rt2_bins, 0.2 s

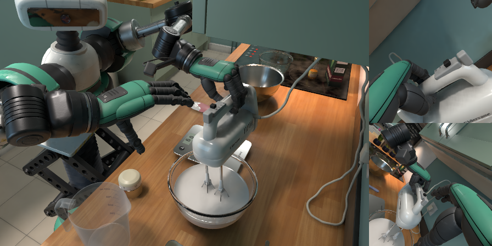R 461 -282 321, 43 40 -81, 42 70 57, 96, tips 15 -13 123, 21 106 124, 4 106 125, -13 107 122, -28 104 102. L 574 -121 272, 53 -9 -84, -81 24 -54, 0, tips 15 -41 121, 22 -53 122, 6 -47 120, -10 -44 55, -22 -42 51. Base. Camera 631 -658 632, -25 76 -61, 95 31 0

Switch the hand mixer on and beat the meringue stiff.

0 128 128 128 128 128 128 0 128 128 128 128 128 128 128 128 128 128 128 128 128 128 128 123 134 128 128 128 128 255 128 128 128 128 128 128 128 128 128 128 128 128 128 128 128 128 128 128
